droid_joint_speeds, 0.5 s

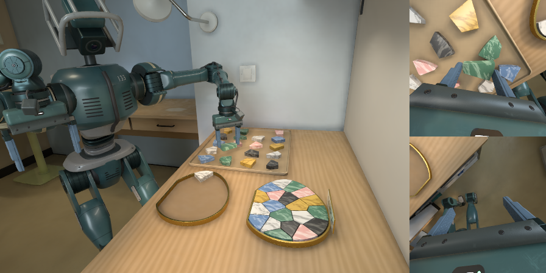R joints 113 66 -89 125 -70 102 -119, 340 -257 228, 0 0 -100, 0 -100 0, 110. L joints 101 77 -108 119 88 -82 12, 375 343 70, 0 0 -100, -50 -87 0, 69. Torso joints 335. Base. Camera 980 -355 444, -68 64 -35, 70 71 -7

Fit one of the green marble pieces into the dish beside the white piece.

[0.00, 0.00, 0.00, 0.00, 0.01, 0.00, 0.00, 0.00, 0.00, -0.39, -0.01, -0.07, 0.05, 0.05, -1.36, 0.41, -0.002, 0.000, 0.000, 0.000]
